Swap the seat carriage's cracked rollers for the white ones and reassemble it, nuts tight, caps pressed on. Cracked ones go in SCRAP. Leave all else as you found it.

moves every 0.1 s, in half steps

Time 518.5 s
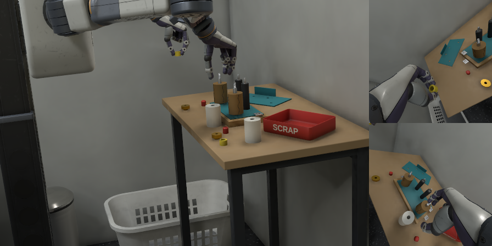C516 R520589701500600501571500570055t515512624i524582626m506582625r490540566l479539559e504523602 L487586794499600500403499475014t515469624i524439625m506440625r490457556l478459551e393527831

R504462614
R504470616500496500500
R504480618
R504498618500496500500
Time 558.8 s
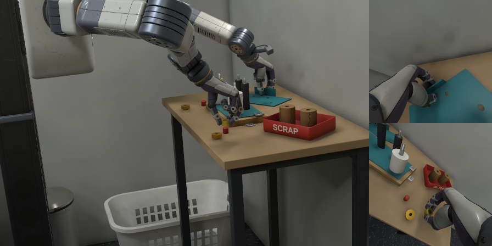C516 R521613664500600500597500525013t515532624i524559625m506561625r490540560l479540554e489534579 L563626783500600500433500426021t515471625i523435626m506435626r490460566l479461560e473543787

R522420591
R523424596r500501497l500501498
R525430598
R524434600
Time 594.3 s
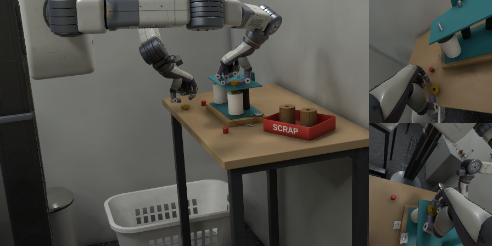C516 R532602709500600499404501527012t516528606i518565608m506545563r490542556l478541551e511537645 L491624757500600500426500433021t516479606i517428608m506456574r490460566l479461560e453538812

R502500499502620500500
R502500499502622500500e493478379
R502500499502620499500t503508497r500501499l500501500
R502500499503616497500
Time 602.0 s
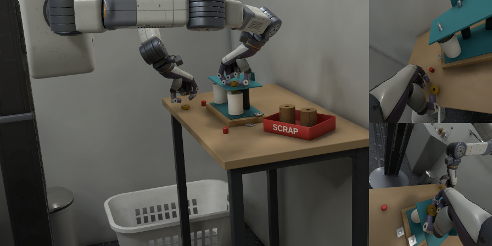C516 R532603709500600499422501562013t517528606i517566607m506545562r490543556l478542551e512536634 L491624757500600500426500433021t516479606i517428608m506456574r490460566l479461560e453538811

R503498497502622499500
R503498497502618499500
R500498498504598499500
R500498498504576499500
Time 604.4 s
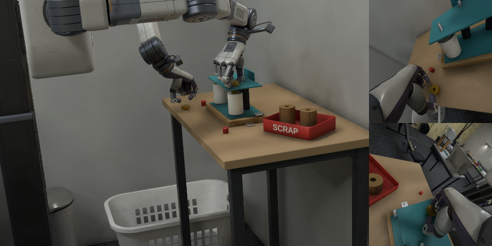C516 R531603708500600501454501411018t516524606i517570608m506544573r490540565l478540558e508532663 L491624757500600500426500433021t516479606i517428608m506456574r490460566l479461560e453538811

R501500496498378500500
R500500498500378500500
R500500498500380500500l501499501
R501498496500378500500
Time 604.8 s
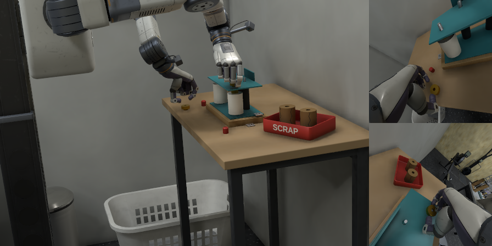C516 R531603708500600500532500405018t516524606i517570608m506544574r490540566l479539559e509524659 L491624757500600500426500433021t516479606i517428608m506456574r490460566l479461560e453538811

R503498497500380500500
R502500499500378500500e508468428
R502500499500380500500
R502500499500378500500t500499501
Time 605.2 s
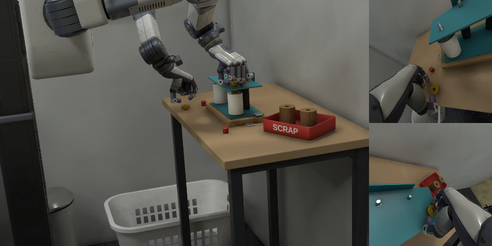C516 R532603708500600499590500457018t517524606i517570608m506544574r490540566l479539560e510517647 L491624757500600500426500433021t516479606i517428608m506456574r490460566l479461560e453538811

R502498499500380500500
R502500500500380500500
R502500500502398500500
R502500500502418500500
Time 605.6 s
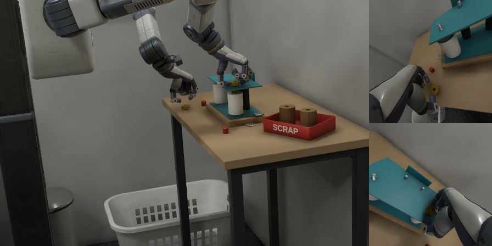C516 R532602708500600499596500528019t517523607i517570608m506544574r490540566l479539560e510513630 L491624757500600500426500433021t516479606i517428608m506456574r490460566l479461560e453538811

R502500500502452500500
Rt500501499
hold
hold
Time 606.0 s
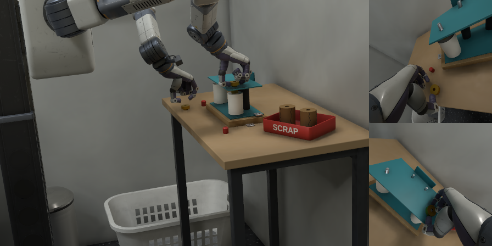C516 R532602708500600500591500542018t517524606i517570608m506544574r490540566l479539560e509513625 L491624757500600500426500433021t516479606i517428608m506456574r490460566l479461560e453538811

hold
R500500500500502500500t501505500i500495500
R500500500500506500500
R500500500500510500500t500501500i500495500
R500500500500518500500t500499500i500499500
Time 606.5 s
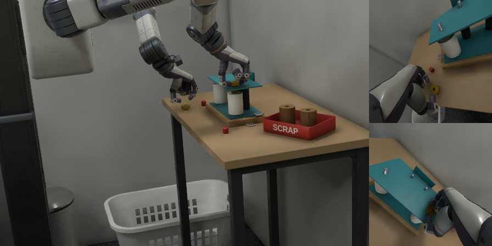C516 R532602708500600500592500539014t517526606i517566608m506544574r490540566l479539560e509513625 L491624757500600500426500433021t516479606i517428608m506456574r490460566l479461560e453538811

R500502500500540500500t500506498i501493497m500500499r500500499l500500499
R498502500500564500500t502515495i503486493m500500497r500500497l500500497
R498500500500592500500t502520492i503483490l501500497
R498500500500610500500m500500497r500500497l501501497
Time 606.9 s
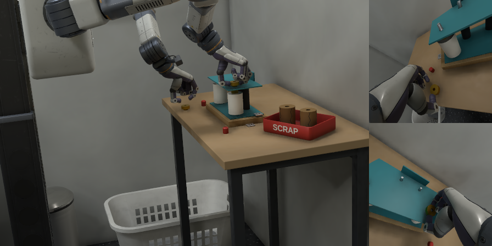C516 R532603707500600500600500503011t516527606i518564607m506544571r490540563l479539557e510515633 L491624757500600500426500433021t516479606i517428608m506456574r490460566l479461560e453538811

R498500501498622500500t503520492i504482491m500500497r500500497l501501497e503528601
R500500502498626500500t503520491m500500497
R500500502498628500500m500500497r500500497l500500498
R500500502500628500500m500500497l500500498
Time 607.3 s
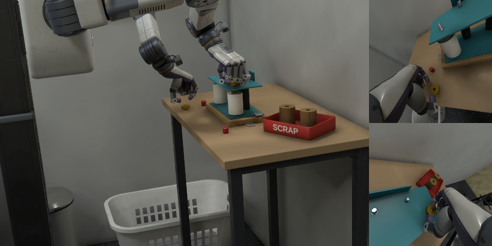C516 R531603708500600500571500430011t516528606i518564607m506544568r490540560l479540554e510521650 L491624757500600500426500433021t516479606i517428608m506456574r490460566l479461560e453538811

R500500502500626502500m500500497r500501497l500500498
R501500502500628502500e489542555
R502500500500628502500t504519491m500501498r500501498l500501499e488528551
R501500502500626500500
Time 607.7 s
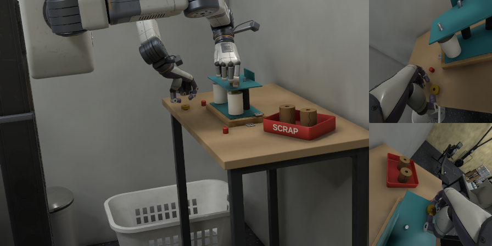C516 R531603708499600500496500400011t516528606i518564607m506544564r490541557l479540552e509529661 L491624757500600500426500433021t516479606i517428608m506456574r490460566l479461560e453538811

R502500500500626500500
R504500501500628500500m500500499r500501499l500501499
R504500501500628500500
R504500499500626500500
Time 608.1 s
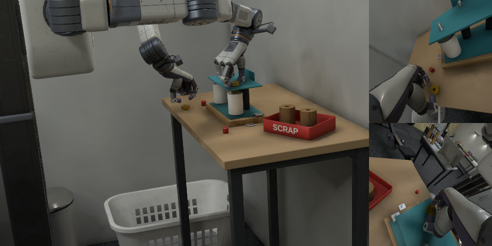C516 R531603709500600500431500427011t517528606i518564608m506545563r490542556l478541551e508536662 L491624757500600500426500433021t516479606i517428608m506456574r490460566l479461560e453538811

R504500499502628500500r499501499
R505500497502626499500e520506406
R503500495502628499500
R501500494502628499500
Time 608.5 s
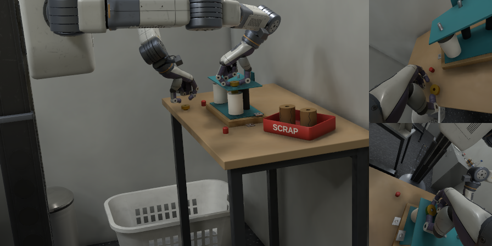C516 R532603709501600500401501511011t517528606i518564608m506545563r490543556l478542551e511538647 L491624757500600500426500433021t516479606i517428608m506456574r490460566l479461560e453538811

R501500494502628500500
R501500496502628500500
R501500496502628499500
R500500498502626499500e484454394
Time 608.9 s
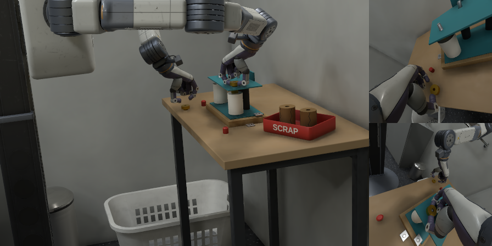C516 R532603708500600499441501581011t512529606i519564607m506545563r490543556l478542551e511536623 L491624757500600500426500433021t516479606i517428608m506456574r490460566l479461560e453538811

R500500498502604499500
R502500500504578499500t511519490r500501500
R502500500502546499500
hold
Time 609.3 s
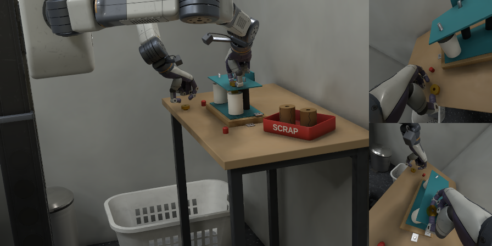C516 R532603708500600500490500600010t509529606i519564607m506545563r490543556l478542551e508527613 L491624757500600500426500433021t516479606i517428608m506456574r490460566l479461560e453538811

hold
Rt514519490
hold
hold
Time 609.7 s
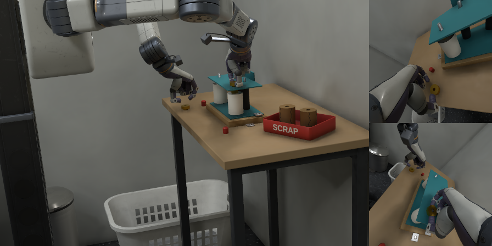C516 R532603708500600500492500600010t510529606i519564607m506545563r490543556l478542551e508527613 L491624757500600500426500433021t516479606i517428608m506456574r490460566l479461560e453538811

R500500500500496500500t510515493i501486493 L500514500
R502500500500480500500t503505498i500495498 L502526500
R504500501500446500500t499499500i500501500e506556520 L500534500e505514497
R503500503500412500500t499497500i501502500 L502528500e503518495
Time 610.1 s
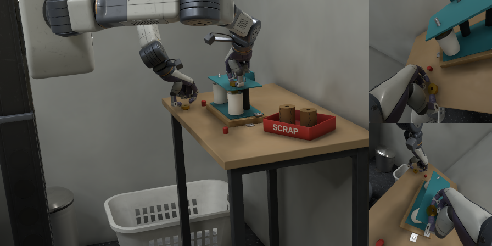C516 R532603708500600500477500597012t511529607i519566608m506545563r490543556l478542551e509531615 L491628757500600500426500433021t516479606i517428608m506456574r490460566l479461560e454540811

R503502503500386500500t498494501i500504500 L500522500
R499502504500380500500t499496500 L502514500
R497500503500396500500 L501506502
R496498501500420500500t500500499
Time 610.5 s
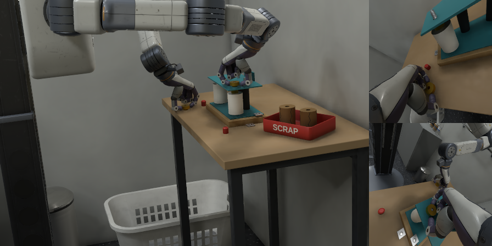C516 R532603709500600501418500557019t509524607i519570608m506545563r490543556l478542551e511539631 L492631757500600500426500433021t516479606i517428608m506456574r490460566l479461560e454542810

R498498500500454500500t503500500i499500500m500499504r500498504l500499503 L498500500
Rt505500500m500498507r500499503
Rt506500500m500498507r500498506l501498506
Rm500500506r500500504l501499503
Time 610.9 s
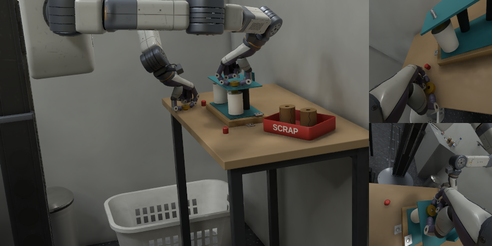C516 R532603709500600501408500540018t514524607i518570608m506543569r490541560l478540555e512539637 L491631757500600500426500433021t516479606i517428608m506456574r490460566l479461560e454542810

Rt502500500i499501500m500501504r500500504l500500503
Rt501500500m500501503r500500502l500500502
Rt501500500r500500502
Rt502505500i501495500r500499503l501499502
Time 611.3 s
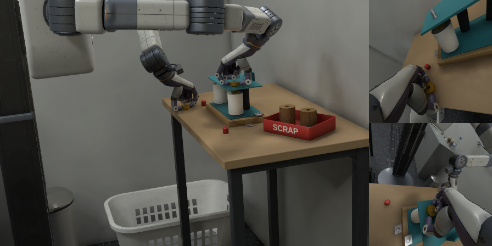C516 R532603709500600501408500540018t516524606i517571608m506543574r490541564l478540558e512539637 L491631757500600500426500433021t516479606i517428608m506456574r490460566l479461560e454542810

R500500500500502500500r500499502
R500500500500504500500i501495500
R500500500500506500500t500500499i500498499
R500500500500510500500t500508496i501491495m500500498r500500498l500501498
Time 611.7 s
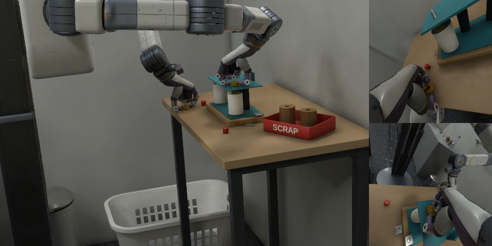C516 R532603709500600500409500542014t517526606i518566608m506544574r490540566l479539559e512539637 L491631757500600500426500433021t516479606i517428608m506456574r490460566l479461560e454542810

R500500498500514500500t502516493i503484491m500500497r500500497l501500497
R500500498500526500500t502518492i503482490m500500497r500500497l501500497
R500498498500548500500i503483492m500500497r500500497l501501498
R500498498500566500500t503519492i504482491m500500497r500500497l501501498
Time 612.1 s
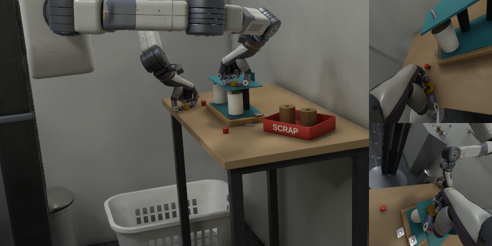C516 R532603709500600500421500561011t516528606i518565607m507544570r490540562l479540556e511539632 L491631757500600500426500433021t516479606i517428608m506456574r490460566l479461560e454542810

R499498498500578500500m500500497r500500497l500500498
R500498498500582500500m500500497r500500497l500500498
R500498500502586500500
R500498500502580500500t509519491m500500497r500501497l500501498
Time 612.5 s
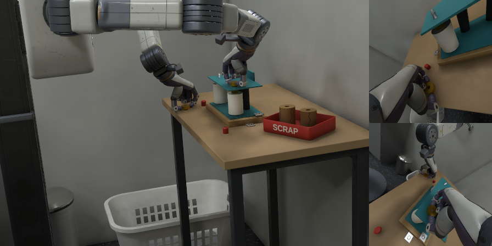C516 R532603708500600500462500593011t510529606i519565607m507544566r490540559l479540553e510536618 L491631757500600500426500433021t516479606i517428608m506456574r490460566l479461560e454542810

R502498500502574500500
R502500500500558500500
Rm500501498r500501499l500501499
R490498498500512500500
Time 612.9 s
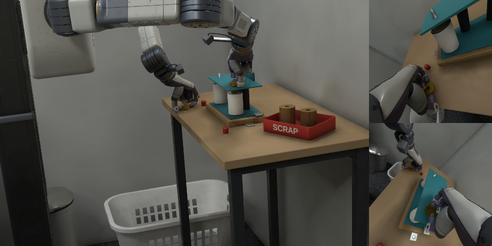C516 R533603709501600500493500600009t511530606i518564607m507544563r490542557l478541551e508530612 L492631757500600500426500433021t516479606i517428608m506456574r490460566l479461560e454542810

hold
Rt511518491i503483492r499501499
Rt509514494i502486494 Lt501496500i501505500
R488500497500492500500t503505498i499493498r500501500 L498498500500498500500t501495500
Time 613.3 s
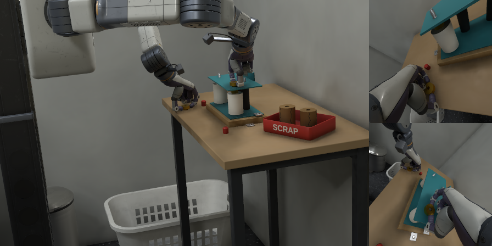C516 R534603709500600501494499600009t512530606i520564608m507545563r490542556l478542551e508530612 L492631757500600500426500433018t517477606i517431608m506456574r490460566l479461560e454542810

R486500499498478500500t499499500i497500500r501499500 L496498499500496500500i501505500
R492502500498448500500t499497499i499502499 L496498499500496500500i500505500
R496502501498418500500t500494501i499503499 Lt500501500i500501499
R498502501500398500500 Lt500498499i500504498m500500499r500500499l500500499
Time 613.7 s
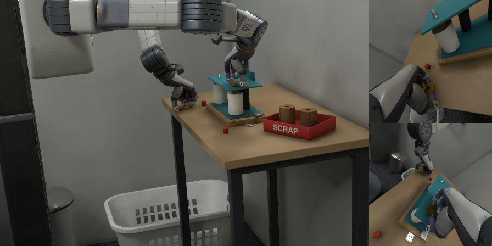C516 R532603708501600500458500591016t510525607i518568607m507545563r491541556l478542551e509535616 L491631757500600500427500432015t517475606i518434608m506456574r490460566l479461560e454543810

R498500501500390500500t500498499i500502499 Lt500492497i501509495m500500497r500500497l500500497
R498500501500390500500 Lt501487495i502512494l501500497
R498500501500392500500t500500499 Lm500500497r500500497
R498500501500408502500t503499500i499500500m500499505r500499504l500499501 Lt501487495i502513495m500500497r500500497l501499498
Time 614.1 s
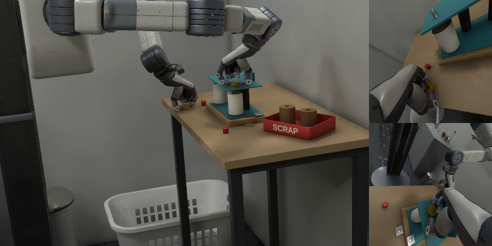C516 R532603709500600501409500541018t510524606i518570607m507545563r491541556l478542551e511539634 L491631757500600500427500432012t517473605i518436607m506456571r490460562l479461556e454543810

R498500501498424501500t505499501i499501501m500499506l501498505 Lm500500497l501499498
R498500500498456500500t505499501m500500506r499499507l500499504 Lm500500497r500500497l500500498
R500500500m500500506l500499502 Li503514494m500500497l500500498
R500500498500496500500t502500500m500500505r500500504l500500502 Lm500500497r500499497l500500498
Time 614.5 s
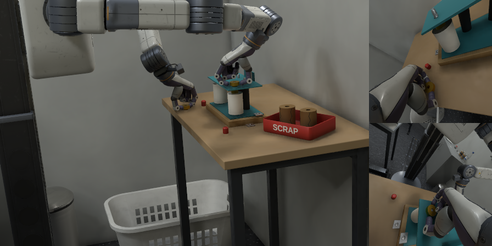C516 R532603709500600501401500516019t515523607i517570607m507544572r490540564l478540555e511540645 L491631757500600500427500432011t517472606i518435608m506456567r490460559l479460553e454543810

Rr500500502
Rt501500500r500500502 Li502515493m500500497l500499498
Rm500500501l500500502 Lr499499498
hold
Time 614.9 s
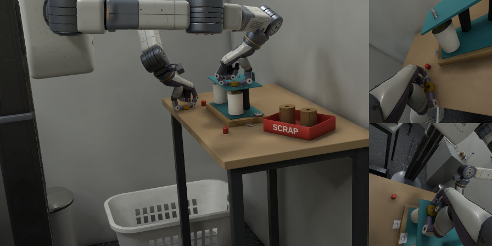C516 R532603709500600501401499515019t516523607i517570608m507544574r490540566l478540558e511540645 L491631757500600500427500432011t517471606i519435608m506456563r490459557l479459551e454543810

Rt501505500i500495500l501499502 Lt502489496m500499499r500499499l500499499
R500500500500504500500
R500500500500506500500i501495500
R500500500500508500500t500501499i500498499
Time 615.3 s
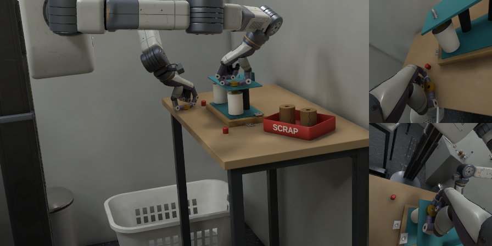C516 R532603709500600501402499518015t517526607i517567608m507544574r490540566l479539559e511540644 L491631757500600500427500432011t517472606i519435608m506455563r490458556l478458551e454543810

R500502500500508500500t501509496i502491495m500500498r500501498l500501498
R500502500500512500500t502517493i503484492m500500497r500500497l500500497
R502500499500526500500t502519492i503483491m500500497r500500497l501500497
R500498498500548500500t503519492i503482491m500500497r500500497l501501498
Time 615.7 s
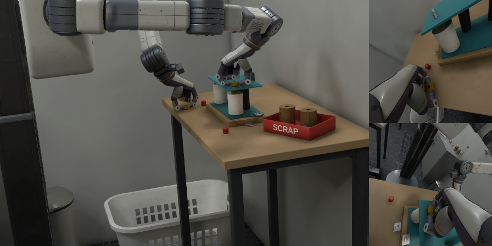C516 R532603709500600500404500529012t515527606i518566606m507544571r490540563l479539556e511540642 L491631757500600500427500432011t517472606i519435608m506455563r490458556l478458551e454543810

R502498499500574498500t504520492m500500497r500500497l501501498e502490422
R500498498500598500500m500500497r500500497l500500498
R499498498500604500500m500500497r500500497l500500498
R499498498502592500500
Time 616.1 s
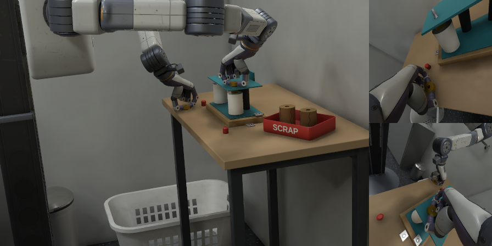C516 R532603708500600500437501578010t512529606i518564606m507544567r490540560l479540554e511538625 L491631757500600500427500432011t517472606i519435608m506455563r490458556l478458551e454543810

R500498500502564500500t507519491i503484492m500500497r500501497l500501498
R502498500502534500500
Rt510518491m500500497l500501498
Ri498483491m500501498r500501499
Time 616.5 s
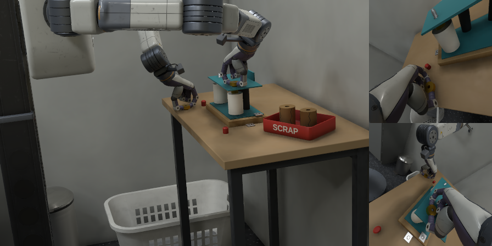C516 R532603708500600500455500589009t512530606i524564607m507544564r490541557l478541551e510536618 L491631757500600500427500432011t517472606i519435608m506455563r490458556l478458551e454543810

hold
Rt508514494i496484492 Lt502489495i501513493r499499500
R496500499500498500500t502505498i495493497 Lt502491496i500511495
R496500499500496500500t499499500i500500499m500499501r500499500 Lt502493497
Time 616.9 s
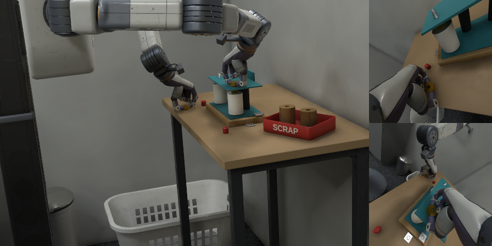C516 R532603708500600501454499589010t511530607i521565608m507545563r490542557l478541551e510536618 L491631757500600500427500432012t518472606i517435608m506455563r490457556l478458551e454543810

Rt500497500i504501499 Lt501494497i501509496
Rt500495499i502503499
Rt503492499i499507500m500500504r500500503l500500503 Lt499495498i501508497
R500498500t505493500i495507501m500500506r500499504l500499503
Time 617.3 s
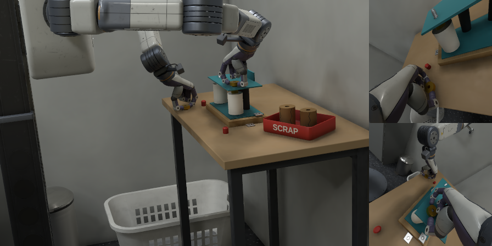C516 R532603708500600501454500589020t512522606i523571607m507544566r491540558l478541553e510536618 L491631757500600500427500432012t519472606i517435608m506455563r490457556l478458551e454543810

R500484500t505497500i495504501m500500506r500500507l501498506
R500470500500498500500m500500506l500498504
R500458498500482500500i497500500l500500503 Li501508497
R499456496500460500500r499500502l500500502
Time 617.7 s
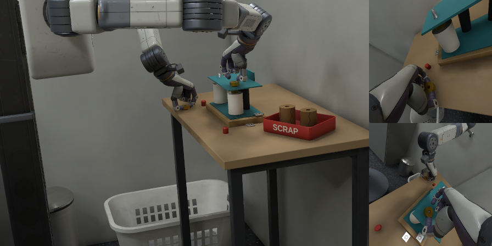C516 R532598708500600501451500587022t516521606i519573608m507543573r491540564l478539557e510534618 L491631757500600500427500432012t518472606i517435608m506455563r490457556l478458551e454543810

R496460491500440500500m500500501 Lt500496498
R495464487498428500500
R494466480498420500500r500500501l500500501
R493468478500418500500
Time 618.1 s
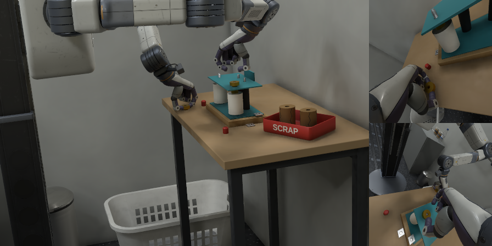C516 R531590705500600500415500552022t516521606i517573608m507543574r490540566l478539559e511533627 L491631757500600500427500432012t518472606i517435608m506455563r490457556l478458551e454543810

R490470473500418500500
R488474471500418500500
R489478469498418500500
R489484469498420500500
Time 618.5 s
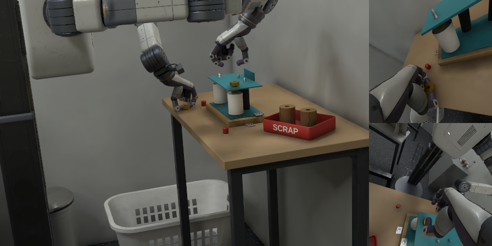C516 R529585700500600501400500501022t516521606i517573608m507543574r490540566l478539559e512531634 L491631757500600500427500432012t518472606i517435608m506455563r490457556l478458551e454543810

R487492466498418500500e500462529
R486500464498418500500e497446522
R486508464498418500500e495432523
R489516467498420500500e491436521
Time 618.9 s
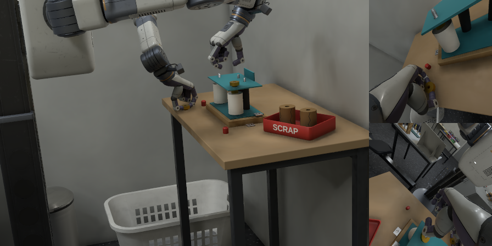C516 R526585693500600501414500450022t516521606i517573608m507543574r490540566l478539559e511522639 L491631757500600500427500432012t518472606i517435608m506455563r490457556l478458551e454543810

R490524471500420500500e494454519
R492530473500418502500e496478509
R491534477500418502500e499494504
R494534480498418500500
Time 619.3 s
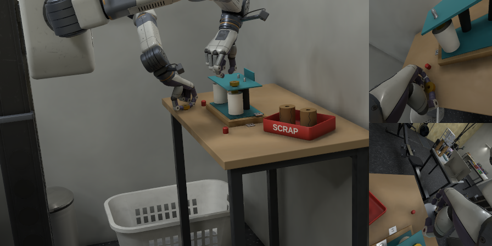C516 R525591688499600500452500412022t516521606i517573608m507543574r490540566l478539559e510516641 L491631757500600500427500432012t518472606i517435608m506455563r490457556l478458551e454543810

R493536484500418500500 L500494500
R495536487500420500500 L500486500500498500500
R495538487500420500500 L502472500500488500500
R495540487500420500500 L502464499500478500500t499496498
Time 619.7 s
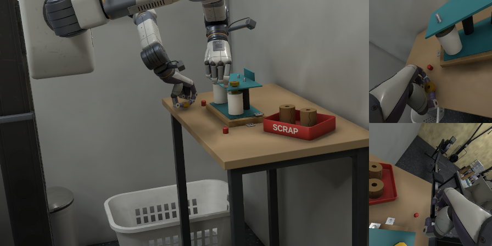C516 R524598685500600500503500400022t516521606i517573608m507543574r490540566l478539559e510516639 L491628757500600500430500428012t518472606i517435608m506455563r490457556l478458551e454542810

R494538488500418500500 L503452497500466500500e515486489
R496538491500418500500 L505444497500458500500e521482482
R498538491500420500500e500504473 L509436496500452500500
R498540491500420500500 L513436495500448502500
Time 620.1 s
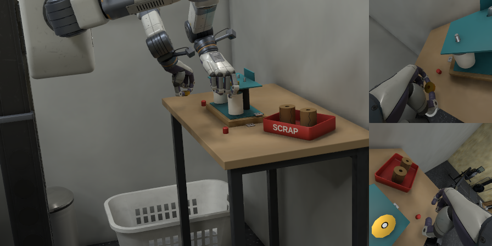C516 R523606683499600499554500416022t516521606i517573608m507543574r490540566l478539559e510515636 L492617757500600500453500412012t517472606i517435608m506455563r490457556l478458551e457539808

R496540491500420500500 L518436494500448502500
R497538493502420499500 L523438491500448500500e529472474
R497540495502420500500e498520446 L527442488500448500500e538452461
R497540495500420500500e497538432 L532444487502448500500e541436454
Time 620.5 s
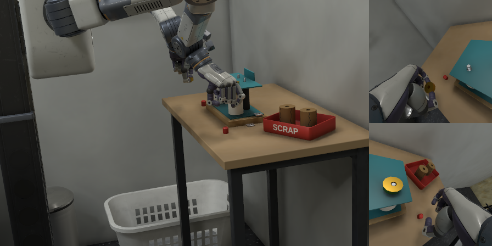C516 R522613682499600499590501456022t516521606i517573608m507543574r490540566l478539559e510517628 L497605755500600499486499401012t517472606i517435608m506455563r490457556l478458551e462534803

R497540493500420500500e494548421 L540448485501448502500e539432447
R499538494502424499500e486548417 L545452482500450502500e535434448
R499532496502434499500e483544422 L550460481500448500500e534438440
R499528498500444498500e481544430 L552468479500448500500e534444434
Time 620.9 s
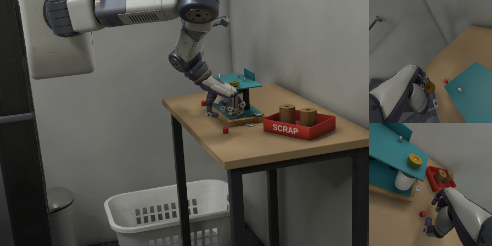C516 R522620681500600499600500502022t516521606i517573608m507543574r490540566l478539559e508526614 L505597752500600500520500402012t517472606i517435608m506455563r490457556l478458551e470522793

R500520498500456498500e481540440 L554478480500450500500e533454430
R500518498502464500500e481536448 L556486478500452500500e529474435
R502512499502478500500e487522466 L552496479500456500500e525496444
Re493510484 L545502482500462500500e522486439
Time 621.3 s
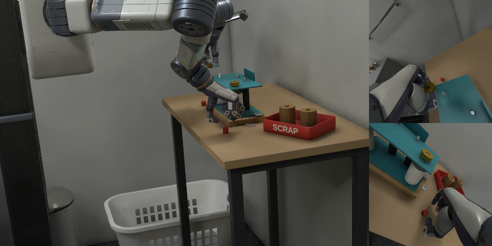C516 R522623681500600500597500523022t516521606i517573608m507543574r490540566l478539559e505532604 L516595748500600500549500413012t517472606i517435608m506455563r490457556l478458551e476516780

L536508488500470500500e518476439
L528508492500476498500e515474444
L520510494500482498500e509486461
L513508495500488500500e506494473
